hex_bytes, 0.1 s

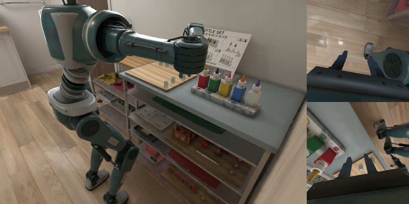R 159 331 787, -6 99 15, -92 0 -38, 37. L -450 847 1082, -1 100 -1, 71 0 -71, 61. Base. Camera 1309, 1 53 85, 100 -1 0

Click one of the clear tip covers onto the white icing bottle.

71F8758717DC7D0716AA6800800800800800800713800800800
